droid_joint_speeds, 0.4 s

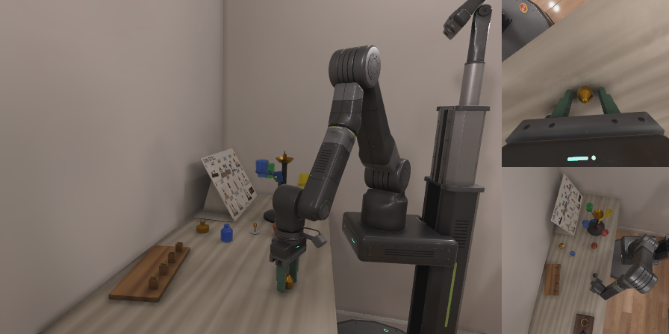R joints -50 51 97 0 33 83, 404 306 16, 0 0 -100, 54 84 0, 50. Torso joints 438. Base. Camera 447 1009 450, 8 -98 -18, -100 -9 2

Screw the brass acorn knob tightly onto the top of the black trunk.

[0.00, 0.00, 0.00, 0.00, 0.01, 0.00, 1.00, 0.000, 0.000, 0.000, 0.000]
